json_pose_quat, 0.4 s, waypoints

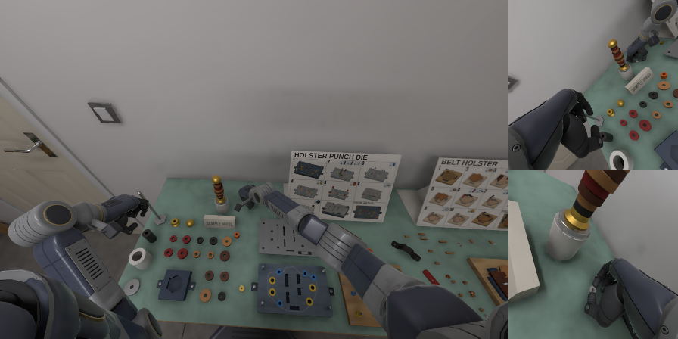R 585 68 -5, 0 0 -100, 79 61 0, 3, tips 18 33 106, 18 59 107, 6 43 68, -10 40 60, -21 39 55. L 363 369 229, 0 -1 -100, -98 19 0, 11, tips 17 -29 106, 17 -65 108, 6 -44 74, -10 -40 66, -22 -39 59. Base. Head 3 48. Camera 112 6 768, 67 3 -74, 5 -100 0
{"right": {"position": [0.585, 0.068, -0.005], "rotation": [0.001, -0.441, -0.898, -0.001], "gripper": 0.003, "thumb": [0.018, 0.033, 0.106], "index": [0.018, 0.059, 0.107], "middle": [0.006, 0.043, 0.068], "ring": [-0.010, 0.040, 0.060], "little": [-0.021, 0.039, 0.055]}, "left": {"position": [0.363, 0.369, 0.229], "rotation": [0.001, 0.637, -0.771, 0.003], "gripper": 0.011, "thumb": [0.017, -0.029, 0.106], "index": [0.017, -0.065, 0.108], "middle": [0.006, -0.044, 0.074], "ring": [-0.010, -0.040, 0.066], "little": [-0.022, -0.039, 0.059]}, "base": [0.000, 0.000, 0.000], "head": [0.052, 0.838]}

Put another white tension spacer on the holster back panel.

{"right": {"position": [0.585, 0.067, 0.013], "rotation": [0.002, -0.447, -0.894, 0.000], "gripper": 0.000, "thumb": [0.018, 0.036, 0.105], "index": [0.019, 0.055, 0.106], "middle": [0.006, 0.044, 0.065], "ring": [-0.010, 0.041, 0.058], "little": [-0.021, 0.041, 0.052]}, "left": {"rotation": [0.000, 0.636, -0.772, 0.002], "ring": [-0.010, -0.041, 0.065], "little": [-0.021, -0.039, 0.059]}, "head": [0.054, 0.838]}
